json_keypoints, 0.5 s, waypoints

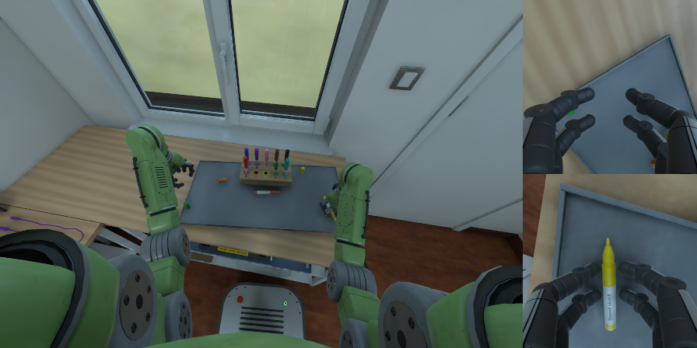R 467 -271 27, 0 0 -100, -29 96 0, 20, tips 18 -18 147, 18 18 147, -18 19 147, -18 -19 147. L 518 359 143, 21 0 -98, 85 -50 18, 35, tips 19 25 146, 18 -26 146, -18 -26 147, -18 25 147. Base. Camera 107 6 737, 60 4 -80, 7 -100 0
{"right": {"points": [466.9, -270.5, 147.1, 472.9, -289.6, 27.1, 461.6, -251.7, 27.0], "thumb": [18.2, -17.6, 146.7], "index": [18.4, 17.9, 146.8], "middle": [-18.4, 18.6, 146.6], "ring": [-18.4, -18.7, 146.6]}, "left": {"points": [492.9, 359.4, 260.4, 541.6, 345.3, 148.2, 494.9, 372.7, 138.0], "thumb": [18.8, 25.4, 146.5], "index": [18.4, -25.7, 146.4], "middle": [-18.4, -25.7, 146.6], "ring": [-18.4, 25.1, 146.8]}, "base": [0.0, 0.0, 0.000]}

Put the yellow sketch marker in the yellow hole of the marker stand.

{"right": {"points": [466.6, -270.5, 145.8, 470.0, -280.7, 25.8, 464.2, -261.1, 25.7], "thumb": [18.7, -13.3, 146.9], "index": [18.4, 11.5, 146.5], "middle": [-18.4, 11.0, 146.6], "ring": [-18.4, -11.0, 146.6]}, "left": {"points": [492.9, 359.8, 260.2, 541.6, 345.7, 148.0, 494.9, 373.2, 137.8], "thumb": [18.9, 25.1, 146.6], "index": [18.4, -25.9, 146.4], "middle": [-18.4, -26.7, 147.0], "ring": [-18.4, 25.6, 146.7]}, "base": [0.2, 0.0, 0.000]}
